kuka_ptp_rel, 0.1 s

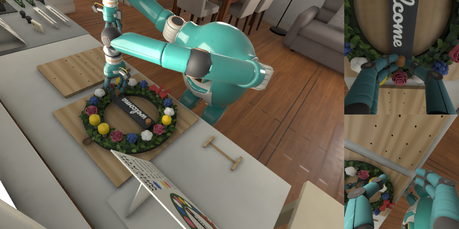R joints 116 110 -52 119 -61 107 13, 385 -357 957, 0 1 -100, -85 -52 0, 60, tips 0 -39 145, 12 38 146, -12 38 146. L joints 144 13 -92 56 -65 86 72, 511 -165 848, 0 0 -100, 100 2 0, 13, tips 0 15 145, 12 -15 146, -12 -14 146. Torso joints 294. Base. Camera 855 368 1413, -57 -37 -74, -68 71 16

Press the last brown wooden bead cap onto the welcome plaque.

L: PTP_REL {A1 -0.21, A2 -0.01, A3 -0.12, A4 0.21, A5 -0.13, A6 -0.28, A7 0.12}
L: GRIP(0.0)
